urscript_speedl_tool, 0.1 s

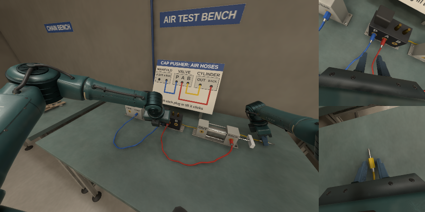R 562 457 388, 47 86 -20, -39 0 -92, 28. L 0 364 423, 10 87 48, 98 1 -21, 28. Base. Camera 473, 0 52 85, 100 0 0

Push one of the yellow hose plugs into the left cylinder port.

speedl(in_tool([0.000, 0.000, 0.000, 0.00, 0.00, 0.00]), a=5) # right
rq_move(254) # right
speedl(in_tool([0.000, 0.000, 0.000, 0.00, 0.00, 0.00]), a=5) # left
rq_move(189) # left
set_base([0.000, 0.000, 0.00])
